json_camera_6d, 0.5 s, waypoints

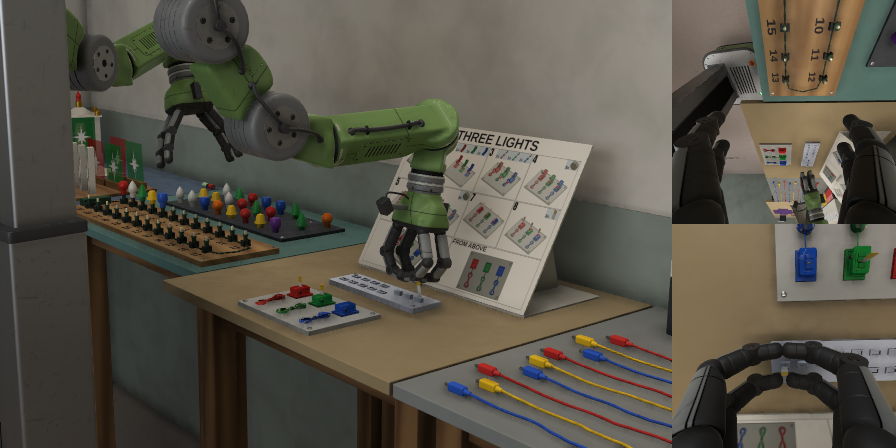R 122 95 1636, -14 98 11, -61 -17 78, 0, tips 18 -8 130, 18 6 130, -18 10 131, -18 -9 131. L -264 -131 1946, 21 97 -10, 82 -12 56, 126, tips 18 74 147, 18 -74 147, -18 -74 147, -18 74 147. Base. Camera 489, 0 -98 -21
{"right": {"position": [0.122, 0.095, 1.636], "rotation": [-0.783, -0.039, -0.620, -0.606, -0.173, 0.776], "gripper": 0.000, "thumb": [0.018, -0.008, 0.130], "index": [0.018, 0.006, 0.130], "middle": [-0.018, 0.010, 0.131], "ring": [-0.018, -0.009, 0.131]}, "left": {"position": [-0.264, -0.131, 1.946], "rotation": [-0.531, 0.199, 0.824, 0.822, -0.116, 0.558], "gripper": 0.126, "thumb": [0.018, 0.074, 0.147], "index": [0.018, -0.074, 0.147], "middle": [-0.018, -0.074, 0.147], "ring": [-0.018, 0.074, 0.147]}, "base": [0.000, 0.000, 0.000]}

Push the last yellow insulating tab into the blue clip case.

{"right": {"position": [0.095, 0.072, 1.619], "rotation": [-0.780, -0.068, -0.623, -0.606, -0.168, 0.777], "gripper": 0.000, "thumb": [0.018, -0.007, 0.130], "index": [0.018, 0.004, 0.129], "middle": [-0.018, 0.005, 0.128], "ring": [-0.018, -0.005, 0.129]}, "left": {"position": [-0.263, -0.131, 1.946], "rotation": [-0.530, 0.200, 0.824, 0.822, -0.118, 0.558], "gripper": 0.126, "thumb": [0.018, 0.074, 0.147], "index": [0.018, -0.074, 0.147], "middle": [-0.018, -0.074, 0.147], "ring": [-0.018, 0.074, 0.147]}, "base": [0.000, 0.000, 0.000]}
